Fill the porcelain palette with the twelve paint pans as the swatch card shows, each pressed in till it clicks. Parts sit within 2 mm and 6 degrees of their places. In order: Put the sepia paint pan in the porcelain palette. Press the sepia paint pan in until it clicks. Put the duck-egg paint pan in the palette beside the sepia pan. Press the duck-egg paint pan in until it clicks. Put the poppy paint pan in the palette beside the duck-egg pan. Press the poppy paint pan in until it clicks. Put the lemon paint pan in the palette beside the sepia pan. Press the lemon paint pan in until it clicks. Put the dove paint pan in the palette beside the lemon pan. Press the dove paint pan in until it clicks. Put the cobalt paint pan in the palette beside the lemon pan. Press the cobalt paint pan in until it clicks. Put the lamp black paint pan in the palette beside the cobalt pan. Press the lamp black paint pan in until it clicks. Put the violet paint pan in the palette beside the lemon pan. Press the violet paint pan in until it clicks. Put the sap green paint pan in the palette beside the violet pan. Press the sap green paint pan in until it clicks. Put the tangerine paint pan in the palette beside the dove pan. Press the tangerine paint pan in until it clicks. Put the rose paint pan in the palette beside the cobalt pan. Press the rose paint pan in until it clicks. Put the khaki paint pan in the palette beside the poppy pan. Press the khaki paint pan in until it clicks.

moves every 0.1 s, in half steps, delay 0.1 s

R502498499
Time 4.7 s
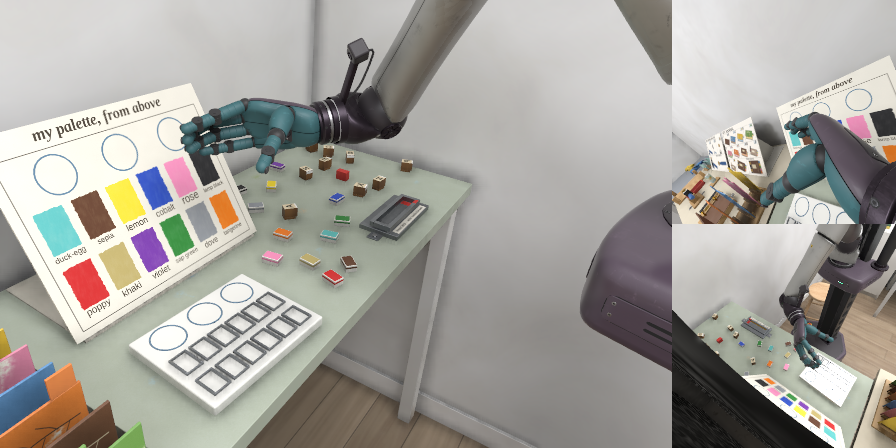C531 R468564397450524417414486549095t515488623i521606624m504606625r487607622l472604602e545484390

B503504500
B509514500
B518527500
B525539500
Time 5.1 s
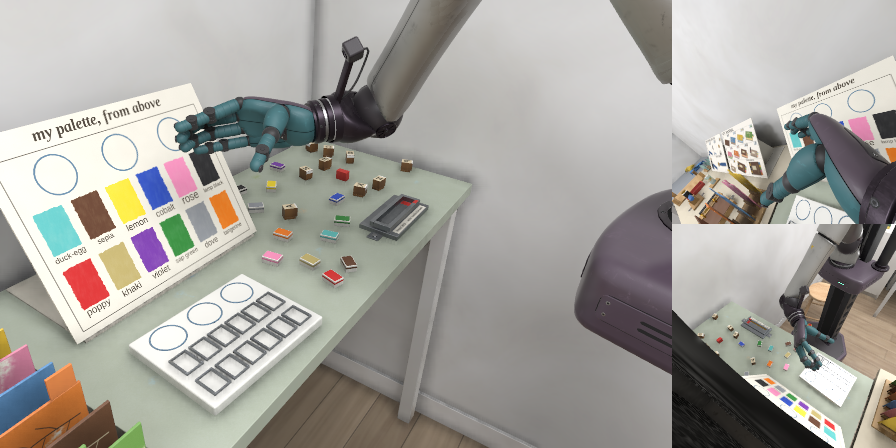C531 R463563396449523417414486549095t515488623i521606624m504606625r487607622l472604602e538484389

B530547501
R499500498 B531549501
B529545500
B524537500
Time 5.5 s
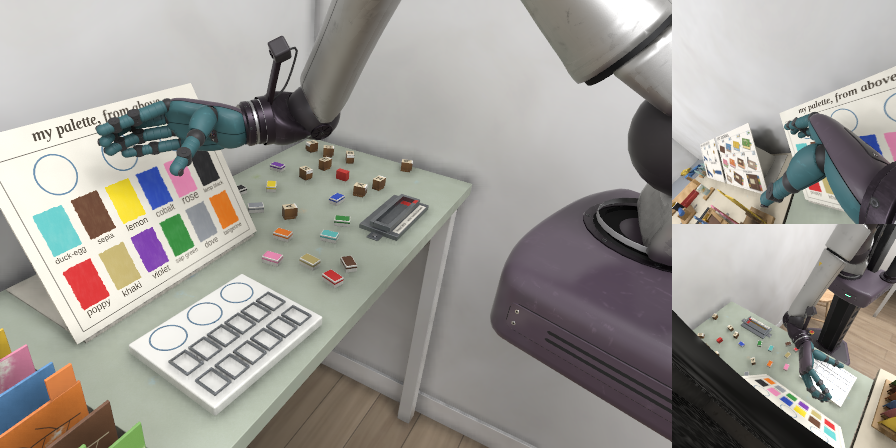C531 R441564392450524417414487548095t515488623i521606624m504606625r487607622l472604602e521484385

B517525500
B508512500
hold
hold
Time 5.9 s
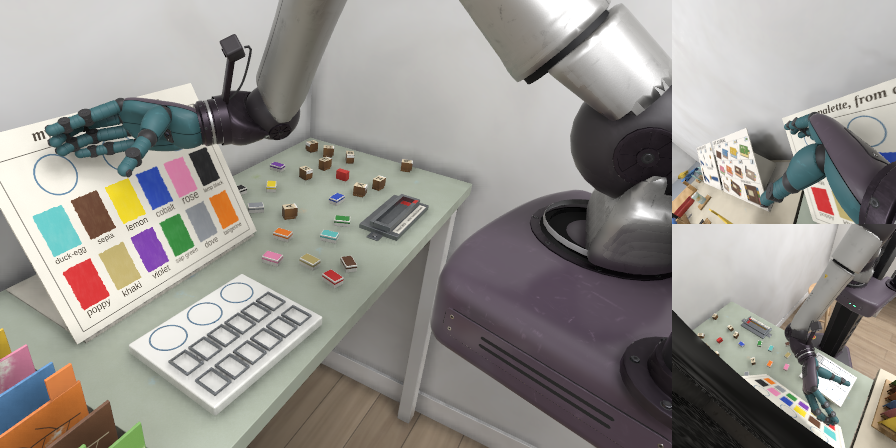C531 R430564390450524417414487548095t515488623i521606624m504606625r487607622l472604602e507484383

hold
hold
hold
hold
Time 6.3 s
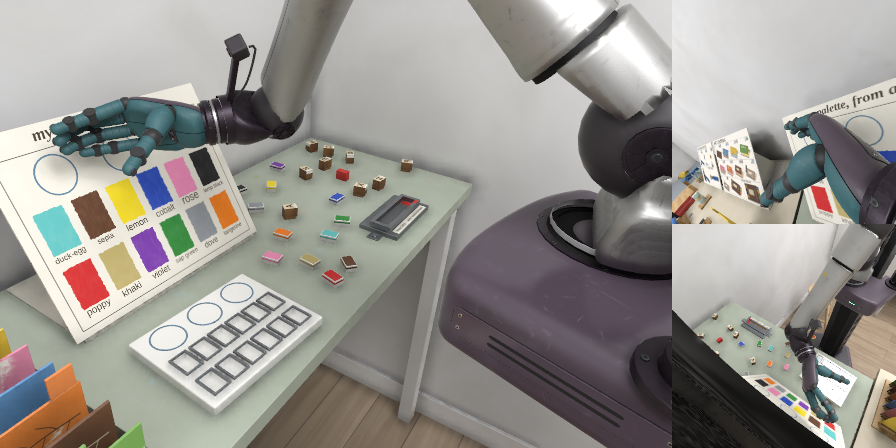C531 R431564390450524417414487548095t515488623i521606624m504606625r487607622l472604602e507484383

hold
hold
Ri499500500m500496500
Ri497500500m500476497r500484501l500495502
Ri496500500m501449480r500456492l502471507
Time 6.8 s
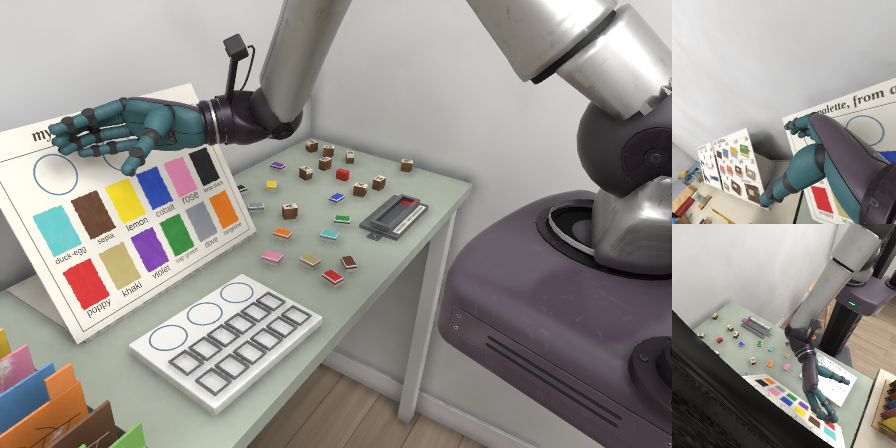C531 R431564390450524417414487548095t515488623i520606624m504599625r487603622l472603603e507484383

Ri495500500m502445456r502438465l506442491
Rm502466457r503452448l507442463
Rm501488473r502478457l505467455
Rr501497480l501493467
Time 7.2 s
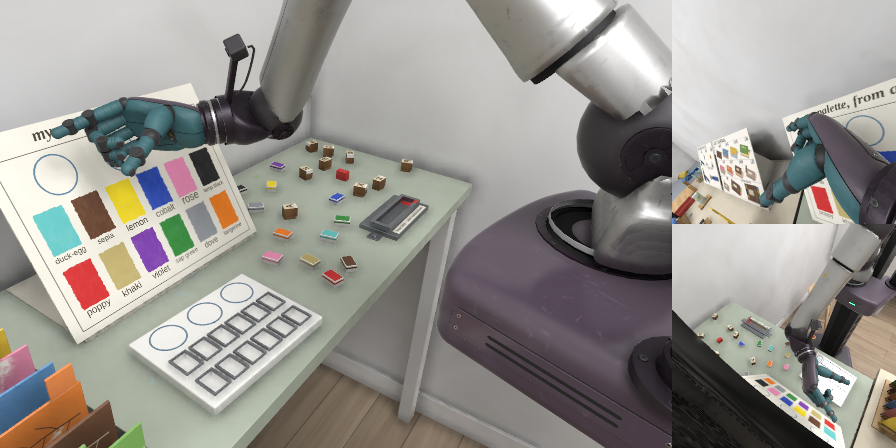C531 R431564390450524417414487548072t515488623i515605624m506545582r490540580l479540582e507484383

Rm500499495r500500495l500500489
Rr500500498l501500498
Rr500501497l500500498
Rr500501497l500500498
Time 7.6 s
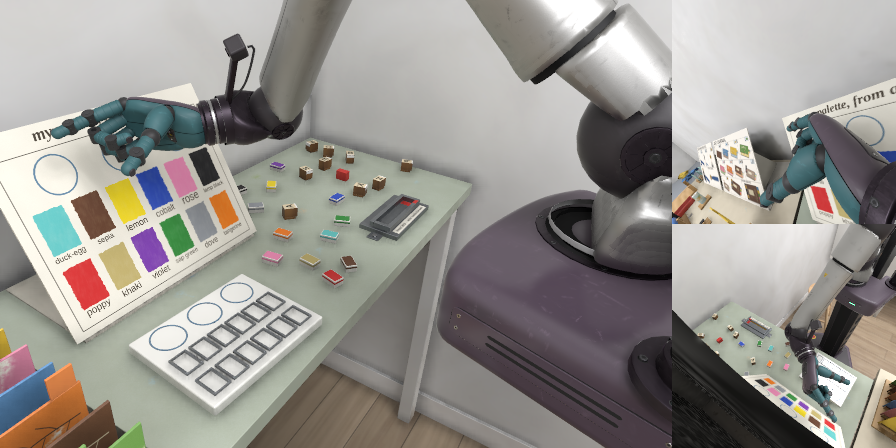C531 R431564390450524417414487548071t515488623i515605624m506544575r490540568l479539562e507484383

Rr500500498
R510496506502500501500t500510502i500484502r500500499l500500499
R526490520511504501500t500512502i500483502
R548488541519508503500t500513501i500485501
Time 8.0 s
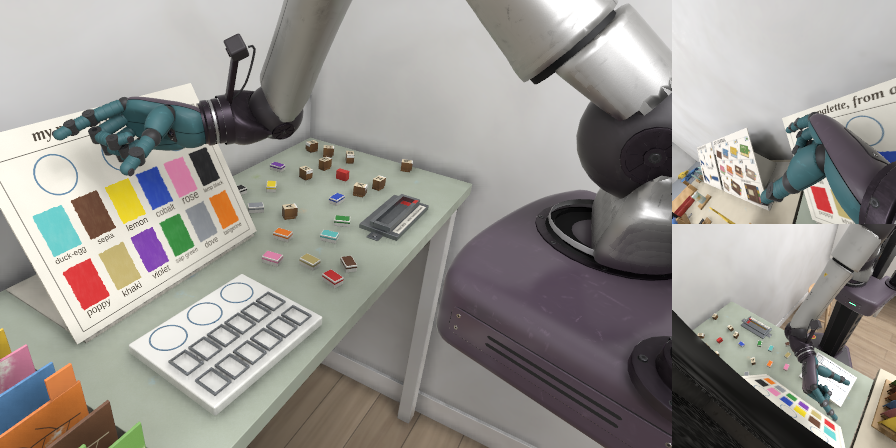C531 R432564391449525418414485549057t515496625i515592626m506544575r490540566l478539560e508483383

R567492564525516501500t500510500i500489500
R581502584527522499500t500509500i500490500
R592512595528528495500t500510500i500489500e525482514
R602518599529532492500t500510500i500496500e524484512
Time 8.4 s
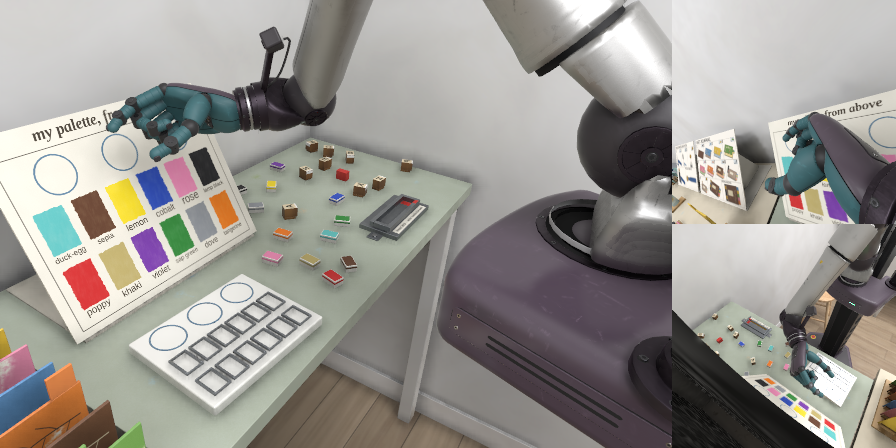C531 R443564404440537429420478555038t515508625i515579626m506544575r490540566l478539560e513479385

R607522597528534488500t500509500i500496500e522486513
R613526594527534486500t500500499i500495499e523488515
R619530586524534483500t501516497i502477495m500500498r500500498l501501498e521490517
R623534576522532482500t500503500i500499500m500500499r500499500l501500500e517494518
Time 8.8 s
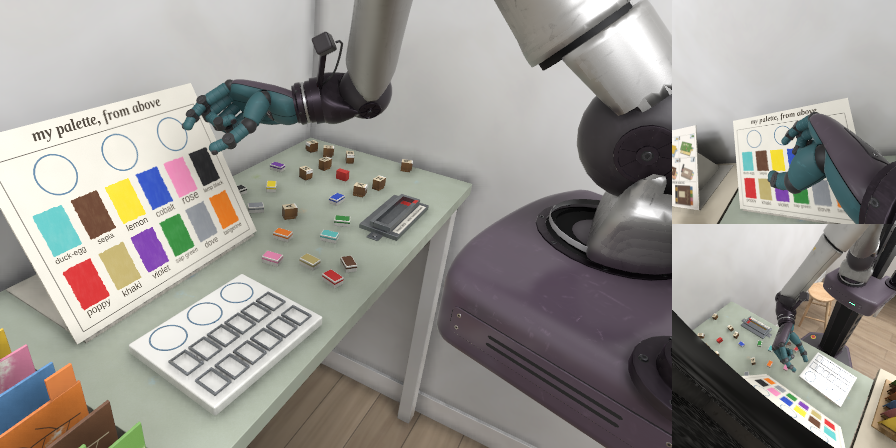C531 R462569422431552449430473567025t515516624i516570624m506544574r490540566l479539559e517477387

R626538565519532478500t500506500i500498500r500500501e515496519
R629544554515532477500t499496501i499512502m500500501r500500501l500500501e512500520
R632548543510534476500e510504522
R635554529503534474500e507510525
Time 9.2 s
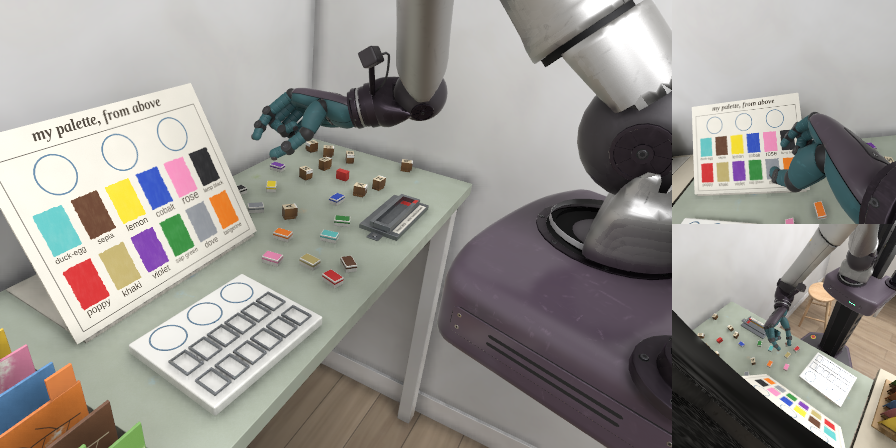C531 R483577433431565468441475577024t515520624i515574625m506544574r490540566l479539560e519477391

R635560515499534473500e504514528
R630568498493534475500e499524535
R624576483487534477500e495534543
R609584472482532478500e490548548
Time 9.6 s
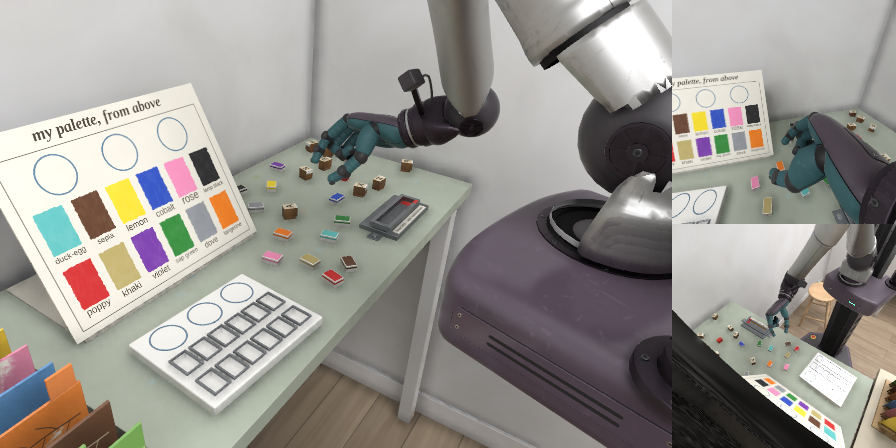C531 R503587435435573479453483587025t515519625i515575625m506544574r490540566l479539560e519479394

R587588468479530483500e485560552
R560586469482524486500e483566550
R532574479487516491500e482564540
R515556488
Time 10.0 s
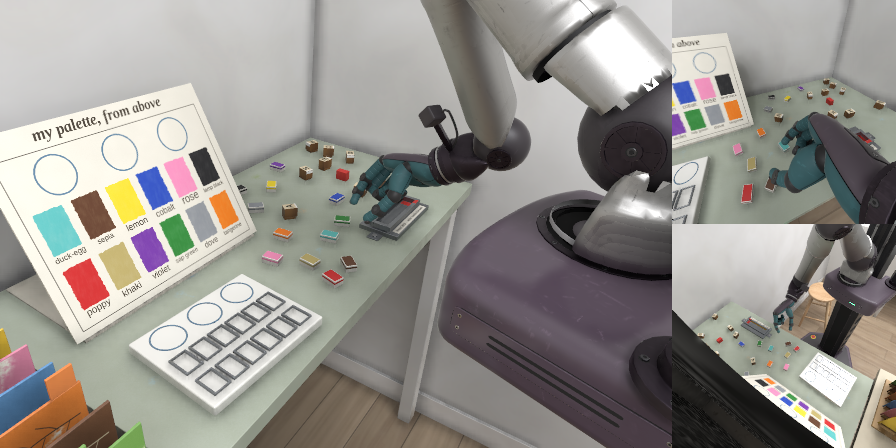C531 R517603429439577481468498595025t515519625i515575625m506544574r490540566l479539560e517491405

R505532495
hold
hold
hold
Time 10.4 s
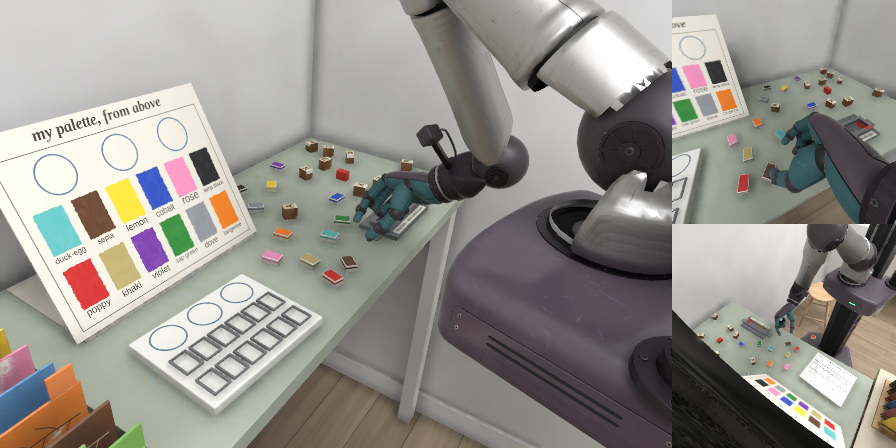C531 R518607429440578481469500595025t515519625i515575625m506544574r490540566l479539560e515495407

hold
hold
R502498499
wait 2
R500510492
R496522485
R491532475
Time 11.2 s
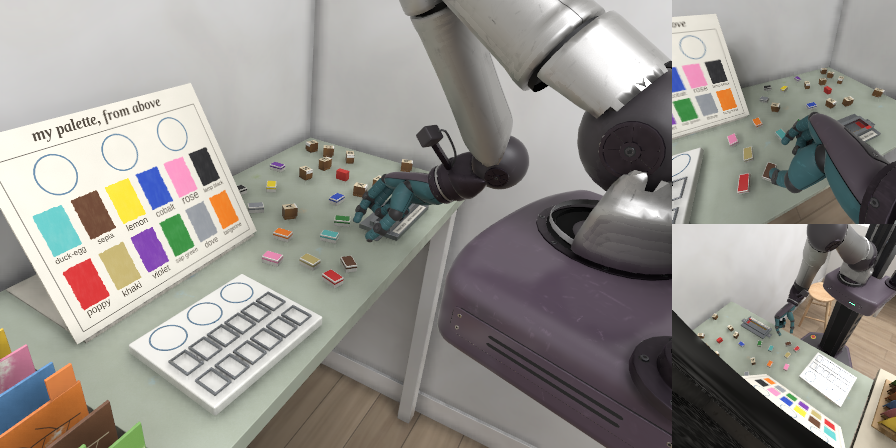C531 R517609428440578481469500595025t515519625i515575625m506544574r490540566l479539560e515496408

R488536472
R489534474
R491530482
R495520491
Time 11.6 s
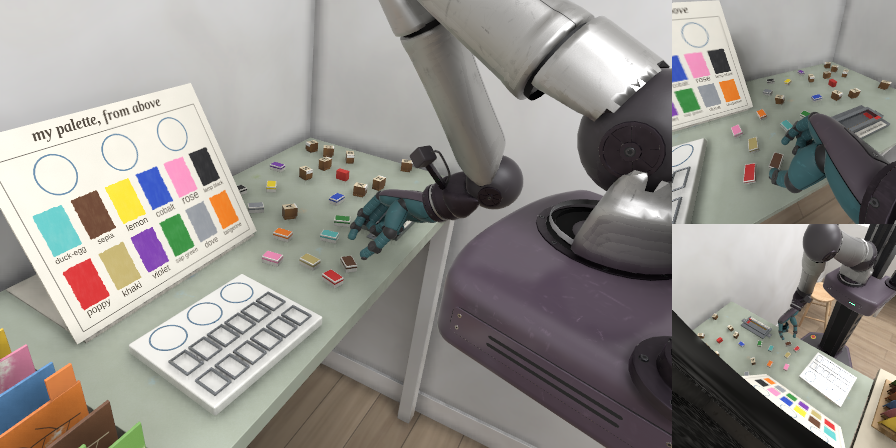C531 R515614424440578481469500595025t515519625i515575625m506544574r490540566l479539560e512502409

R499512496
R500504500
R500500500498500501500
hold
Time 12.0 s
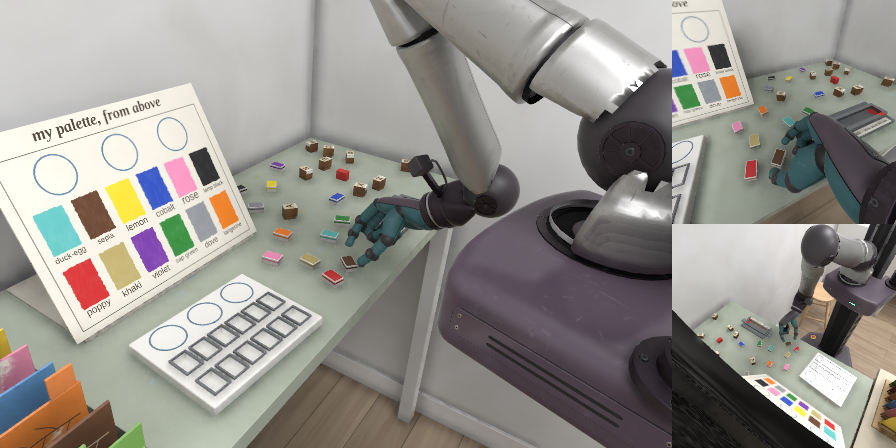C531 R515616424440578481469500595025t515519625i515575625m506544574r490540566l479539560e512504410

hold
hold
R502500499
R500504500
R498508501
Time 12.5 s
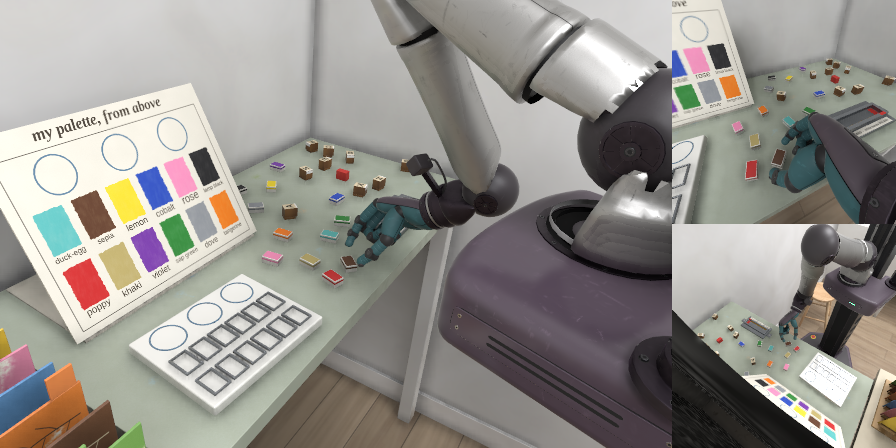C531 R515616424440577480469500595025t515519625i515575625m506544574r490540566l479539560e512504410

R496508501
R496508501e491512496
R496508501
R496510501
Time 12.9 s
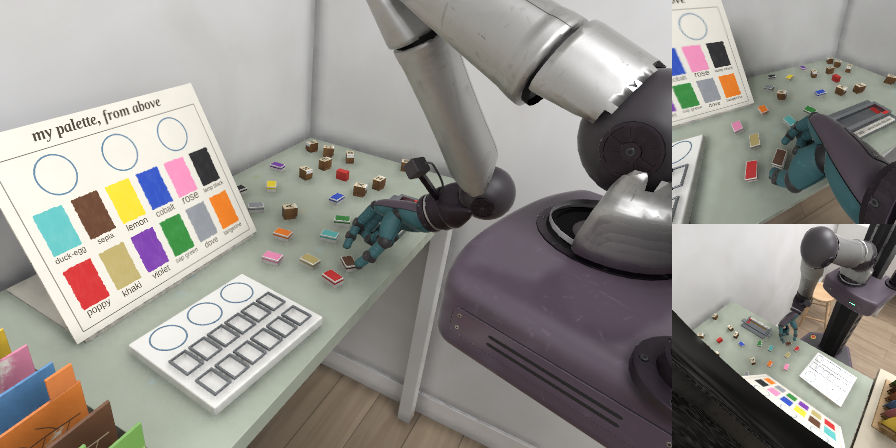C531 R514618424440577480469500595025t515519625i515575625m506544574r490540566l479539560e511505410

R496508501
R496510501
R498510501502500499500
R500512500
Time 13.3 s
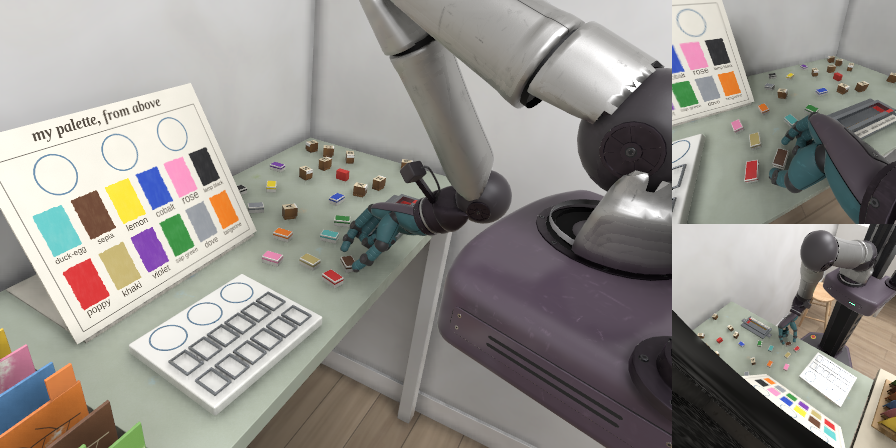C531 R513619424440577480469500595025t515519625i515575625m506544574r490540566l479539560e510507410

R502512499
R502512499
R502512499
R502512499
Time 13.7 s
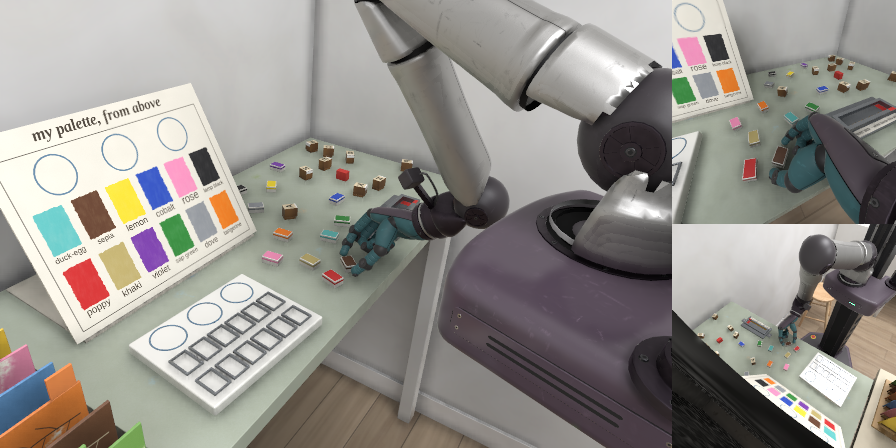C531 R513622424440578481469500595025t515519625i515575625m506544574r490540566l479539560e510509411

R502512499
R502498499
hold
Ri499500500
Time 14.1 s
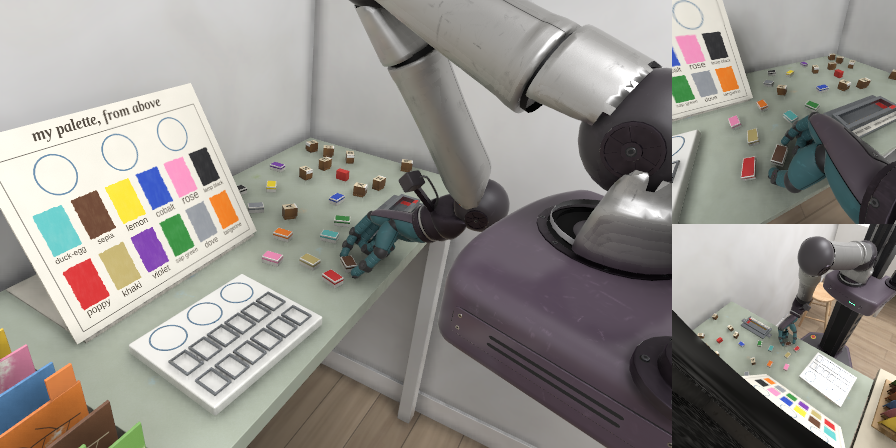C531 R513622424440578480469500595025t516519624i516575625m506544574r490540566l479539560e510510412

hold
Rt499500500
hold
Rt500503500i500497500
Rt500504499i500496499
R501498502t501510498i501491498m500500498r500501498l500500498
Rt501514497i502487497m500500497r500500497l501500497
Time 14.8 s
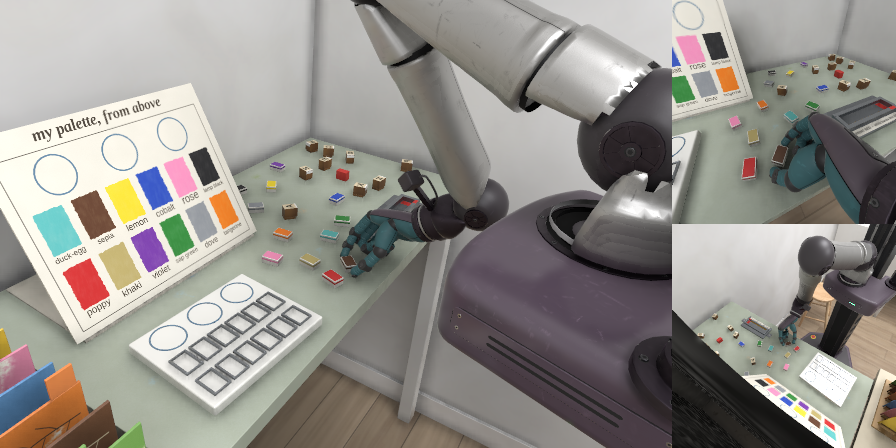C531 R513622424440578481469500595019t515523624i515571625m506544574r490540566l479539559e510510411

Rt500498501i500502501m500500499r500500499l500500499
Rt499498501i499502501m500500502r500500501l500500501
Rt500504499i500495499m500500501r500501500l500500501
Rt501515497i501485497m500500497r500500497l500500497
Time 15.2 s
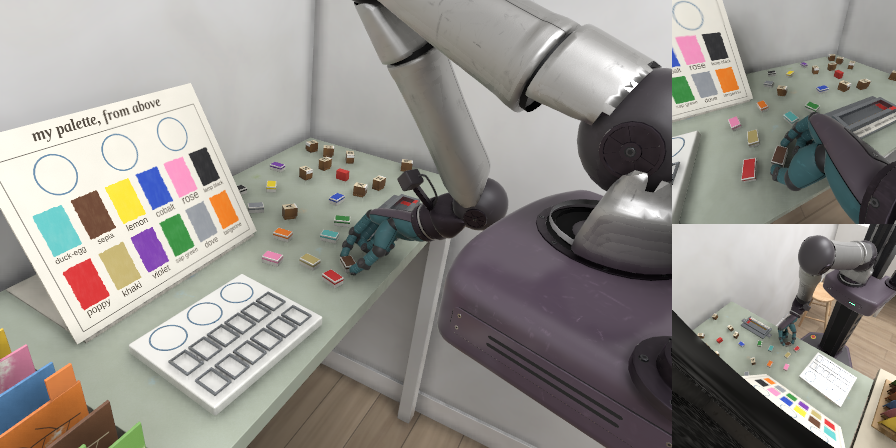C531 R513622425440578481469500595016t515525624i515569625m506543573r490540565l479539559e510510411

Rt501516496i502484496r500500497l501500497
Rm500500497r500500497
Rt501515496i502485496m500500497r500500497l501501498
Rm500500497l501501498
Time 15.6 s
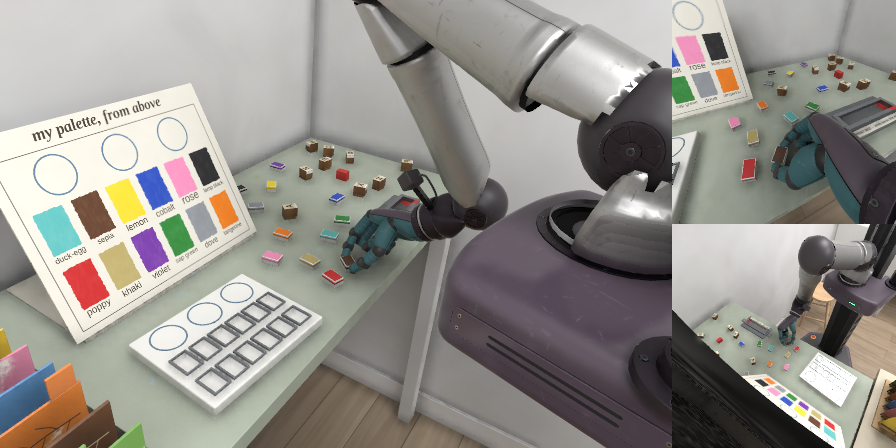C531 R513622425440578481469500595012t515527624i516567625m506544569r490540561l479539556e510510411

Rm500500497r500500497l500500498
R501490498m500500497r500501497l500500498
R501476498
R498454494498498501500m500500497l500501498
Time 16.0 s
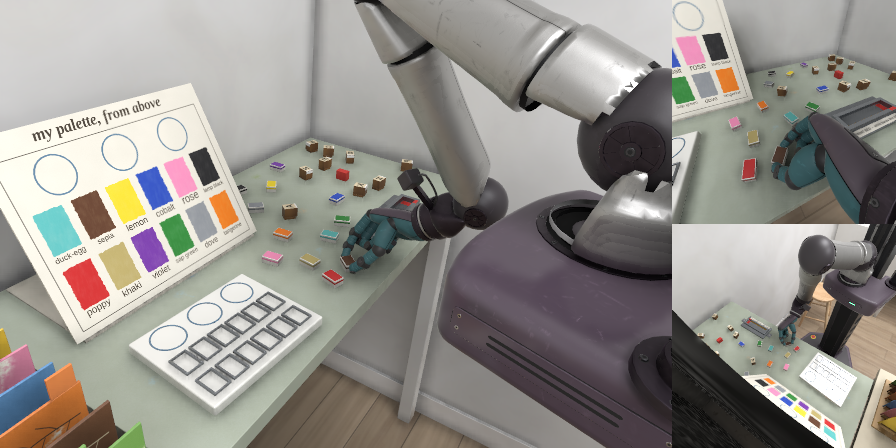C531 R513621424440578481469500595013t515527624i515567625m506544566r490541558l479540553e510509411

R492432488498494501500m500501498r499501499
R473416468500488500500e507404436
R452408445500478500500e504390408
R428420418500472500500r500501499l500501499e499398392
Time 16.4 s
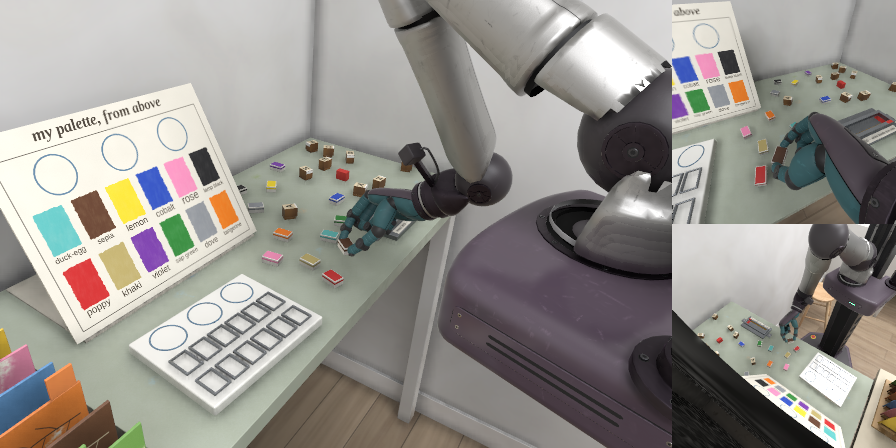C531 R509608420441578477463500593013t515527624i515567625m506545563r490542557l478541552e511493401

R413438402500466500500e498414388
R403460390500464500500e494438394
R400476386501464502500e490454401
R400490384500464500500e488470410
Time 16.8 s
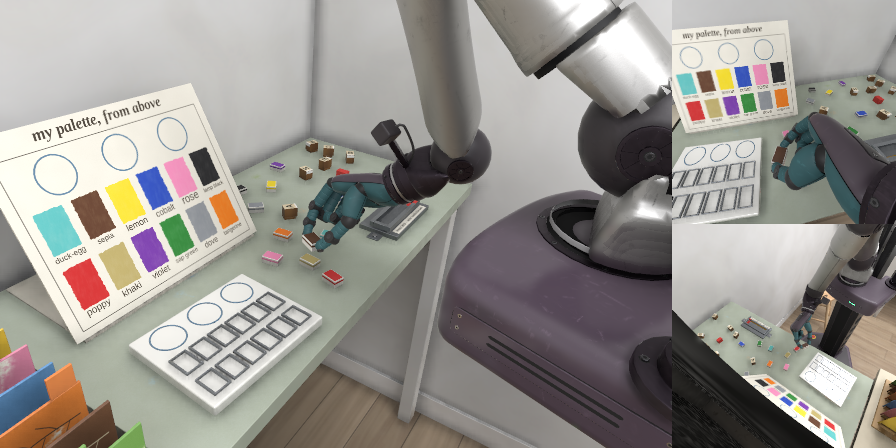C531 R495600405447578467448500585013t515527624i515567625m506545563r490543556l478542551e511482387

R399498382500464500500e487482414
R398508385500464500500e481494424
R398520387499464502500e472510435
R410538398499466502500e460534453
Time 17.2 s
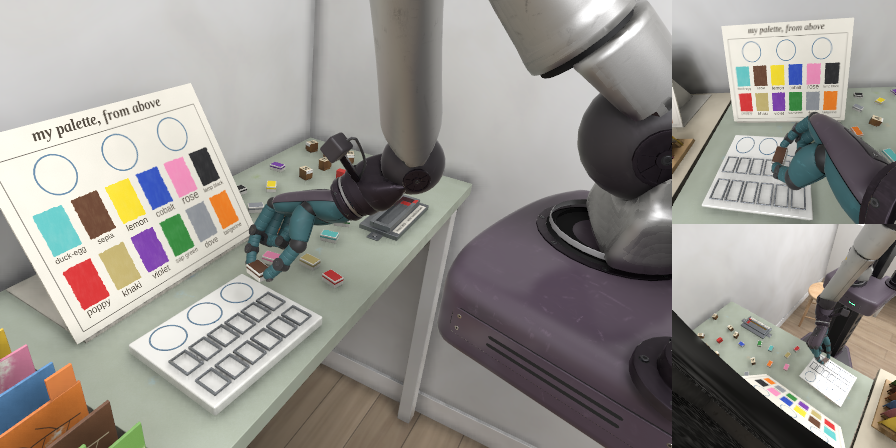C531 R478600384455578457431500572013t515527624i515567625m506545563r490543556l478542551e509478372

R427558414500468500500e448556469
R451566443500478500500e446564484
R475560468500486500500
R491542488
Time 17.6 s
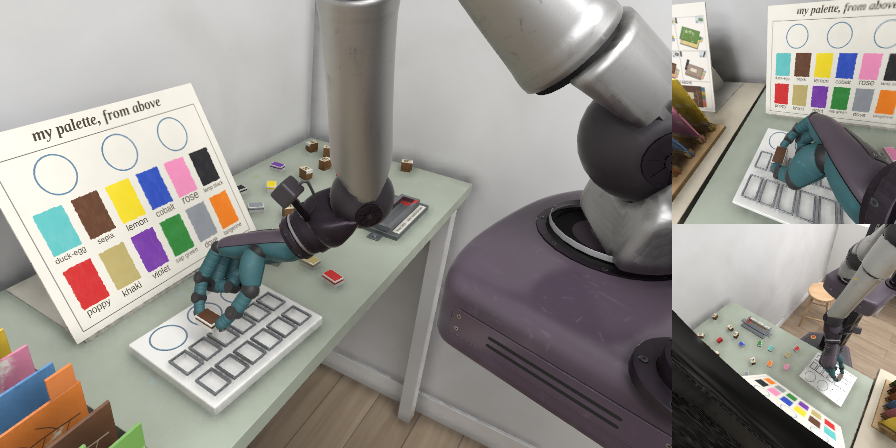C531 R466610370463578449420500559013t515527624i515567625m506545563r490543556l478542551e501485366

R499522496
R502508499
hold
hold
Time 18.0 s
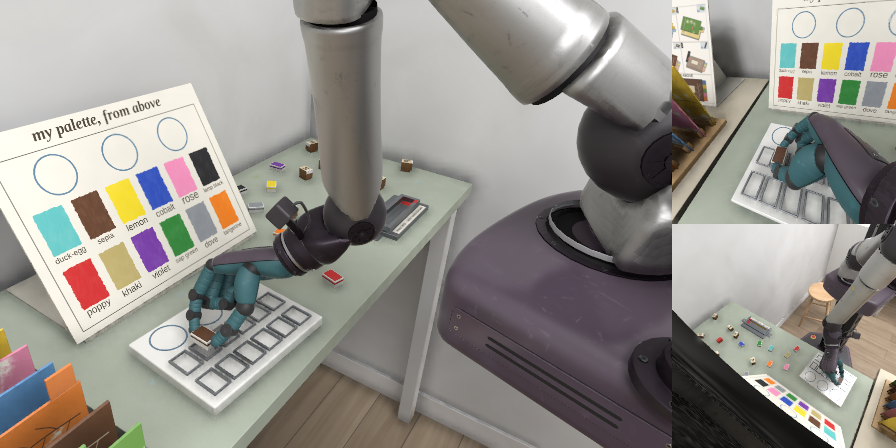C531 R465614369463578449419500558013t515527624i515567625m506545563r490543556l478542551e497491366

R502502501500502500500
R503508503500504500500
R503512503
R502514501
R502512501
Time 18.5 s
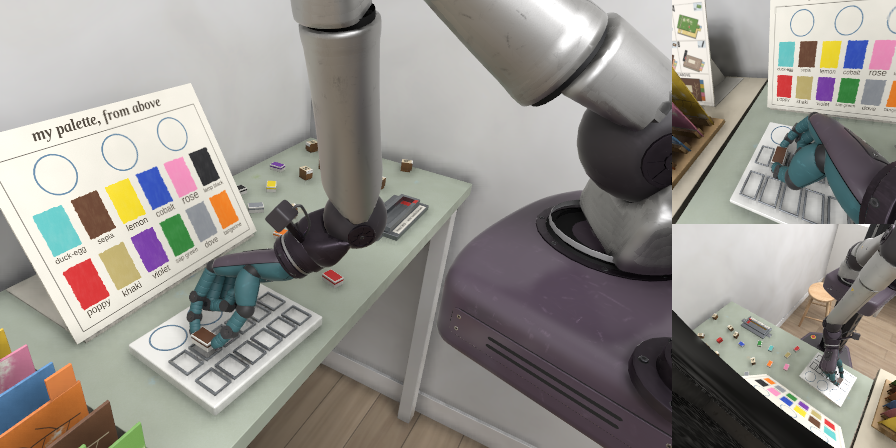C531 R465616370463578449420500559013t515527624i515567625m506545563r490543556l478542551e496493366

R502510499t501511497i501489497
R502506499t500504499i500496499
Rt500499500i500501500
Rt500498500i501502500
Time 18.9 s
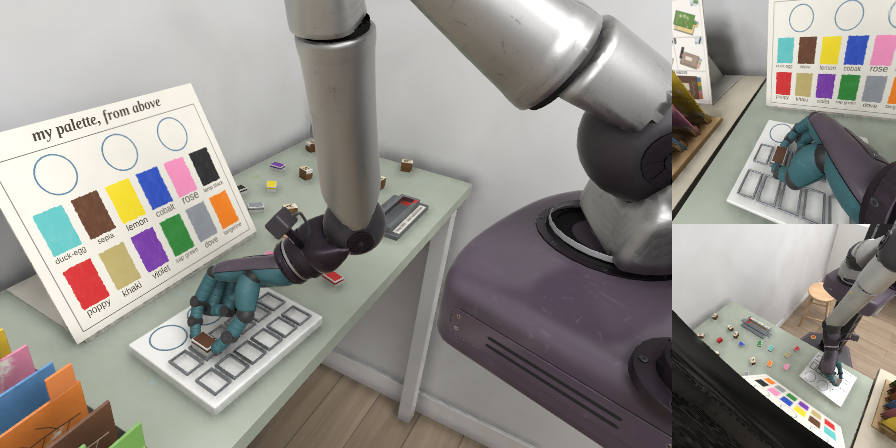C531 R465618370463578449420500560014t515527624i515568625m506545563r490543556l478542551e495495367

hold
hold
R502496501
R502482501497502497500
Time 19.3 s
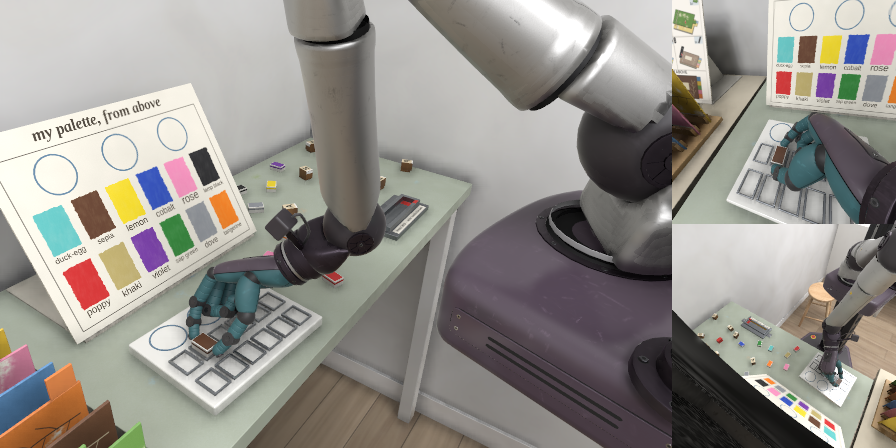C531 R465618370463578449420500560017t515525624i516570625m506545563r490543556l478542551e495495367

R504468499494502493500
R519468486490500486500
R533478476487500483500e528458496
R533498478490500486500e512482497
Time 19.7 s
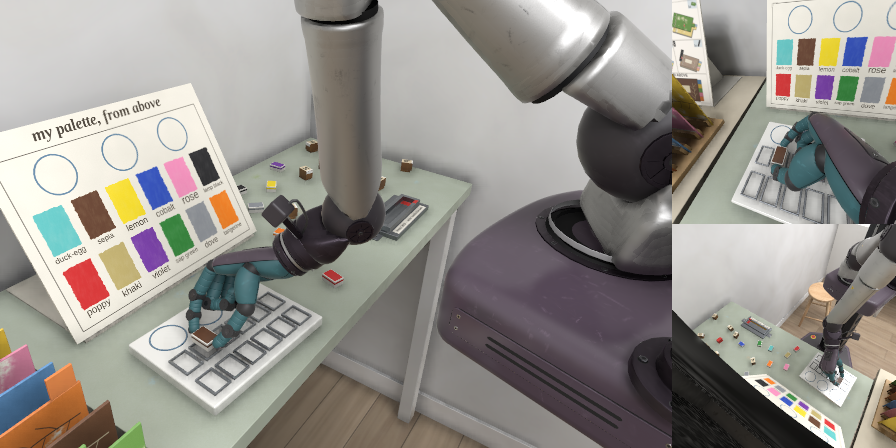C531 R466614369466577446420507560017t515525624i516570625m506545563r490543556l478542551e500488367

R520512488493500491500e496506499
R509522495
R506524498
R506524498
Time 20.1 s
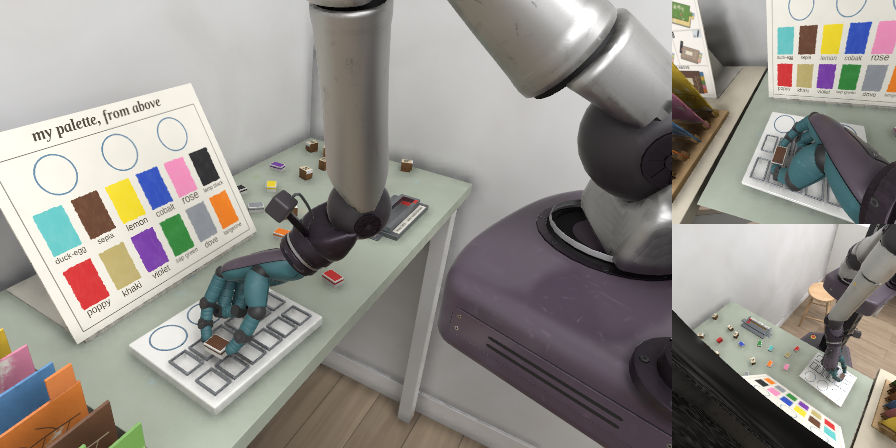C531 R470616366470577443421513560017t515525624i516570625m506545563r490543556l478542551e498489367

R506524500
hold
R504506501
R502480499i498501501
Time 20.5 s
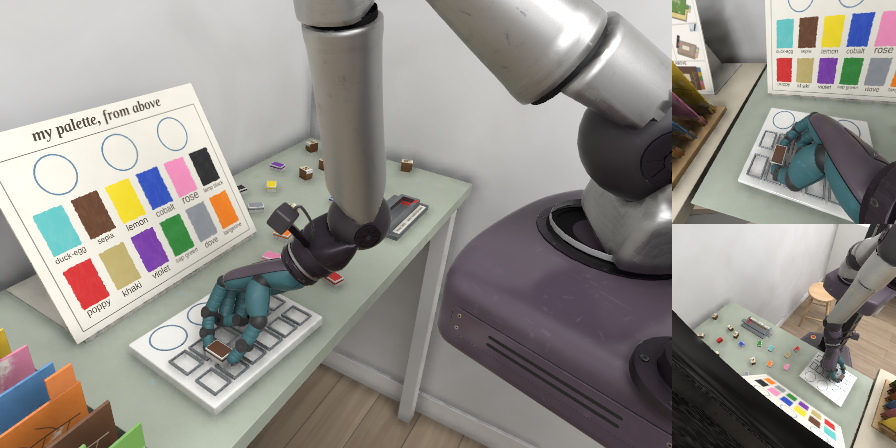C531 R470618367470577443421513559016t515524624i517568624m506545563r490543556l478542551e497492368

R500456500i498502501
R498452501
Rt500499500m500499502r500499502l500499501
R502488499t500498500m500499506r500499504l500498504
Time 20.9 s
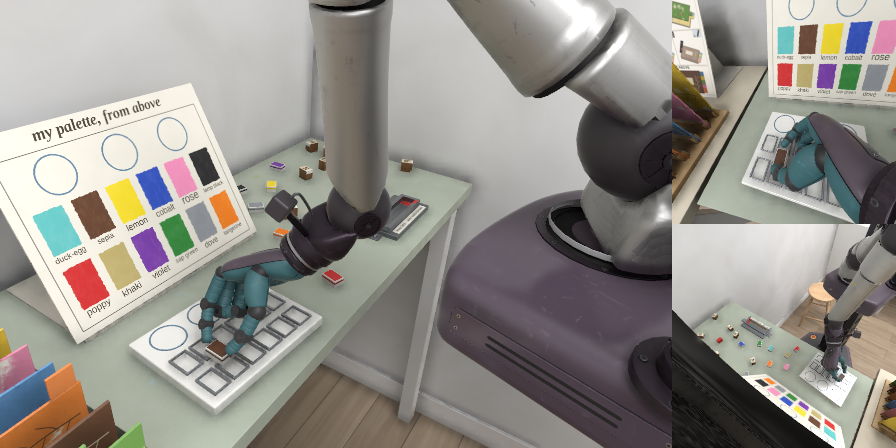C531 R470613367470577443421513560017t515525624i515570625m506545563r490543556l478542551e501485367

Ri500501500l501497504
Rm500500506r500499506l501499505
Rt500499501i500501500m500500502
R504498499503498503500t500498501i500502500m500500502r500499505l500500502
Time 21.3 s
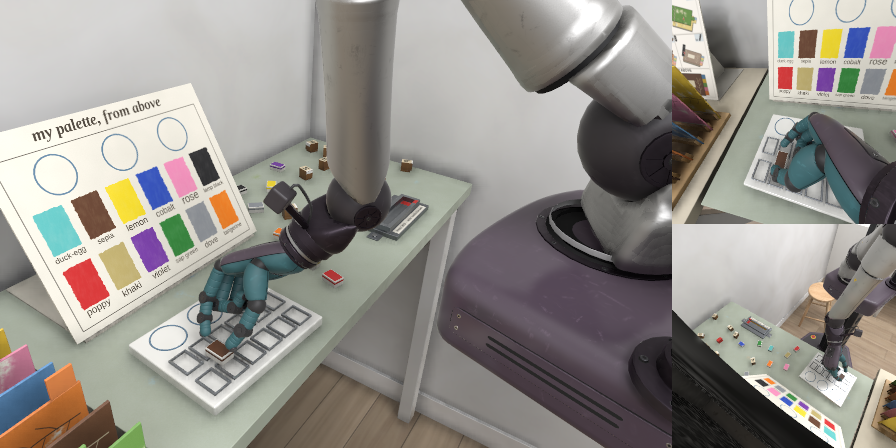C531 R470612366470577443421513560018t515523624i515571625m506543569r490541561l479539555e501485367

R504498499507498511500m500500502r500500502l500500502
R506500498510496514500r500500502
R506500498513496517500m500500502l500500502e479528485
R506504498511496516500m500500502
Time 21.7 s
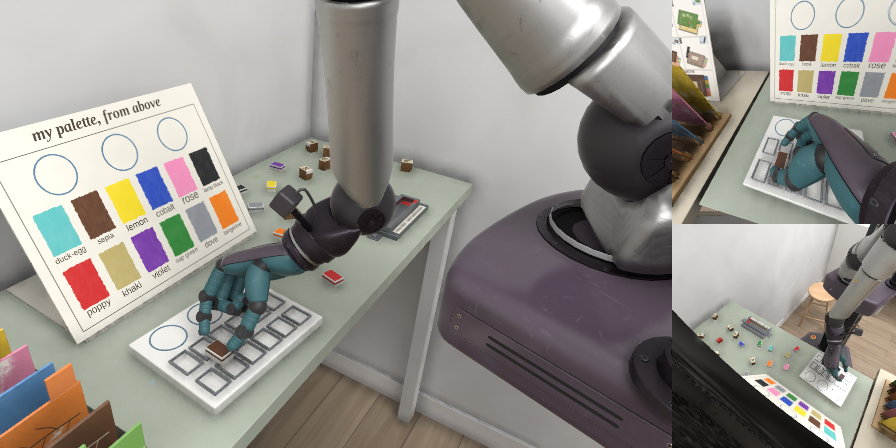C531 R470612366468577445420508559021t515521625i515573625m506543572r490540565l478539558e500486366

R504516499
R504524499
R502526501
R502518499t500506500i500496500l501500500
